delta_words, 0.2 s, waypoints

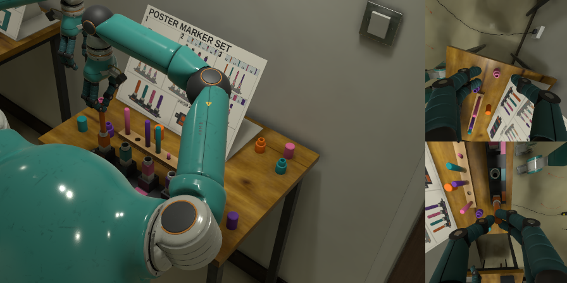R -214 873 1073, -3 100 1, -61 -1 -79, 2, tips 0 -10 145, 12 7 146, -12 11 147. L -316 898 1299, 0 100 0, 39 0 92, 51, tips 0 35 145, 12 -33 147, -12 -34 147. Base. Camera 1069, 5 67 74, 100 -7 0

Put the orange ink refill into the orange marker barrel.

R down 38 tipaway 0 close 2t500511495i500494498m500489495 L right 0 tipaway 0 open 1t500499500i500500500m500500500 B499500500
